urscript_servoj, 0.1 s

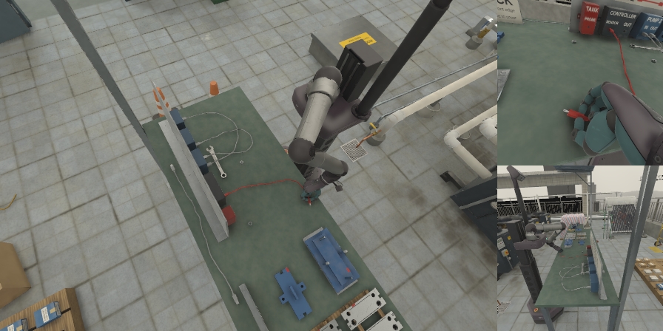R joints -38 96 40 108 48 -90 24, 250 337 2, 24 38 -89, 88 -48 3, 0, tips 18 36 105, 19 56 107, 6 44 68, -10 40 61, -21 40 55. Torso joints 891. Base. Camera 763 498 1227, -25 -36 -90, -87 49 5
servoj([-0.6705, 1.6743, 0.6966, 1.8896, 0.8305, -1.5774, 0.4159])
rq_move(255)
set_thumb([0.018, 0.036, 0.105])
set_index([0.019, 0.056, 0.107])
set_middle([0.006, 0.044, 0.068])
set_ring([-0.010, 0.040, 0.061])
set_little([-0.021, 0.040, 0.055])
set_torso([0.891])
set_base([0.000, 0.000, 0.0000])

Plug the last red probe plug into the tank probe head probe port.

servoj([-0.6586, 1.6361, 0.7179, 1.9310, 0.8524, -1.5924, 0.4092])
set_thumb([0.018, 0.043, 0.102])
set_index([0.020, 0.048, 0.103])
set_middle([0.006, 0.044, 0.065])
set_ring([-0.010, 0.040, 0.058])
set_little([-0.020, 0.041, 0.053])
set_base([0.000, 0.000, 0.0002])
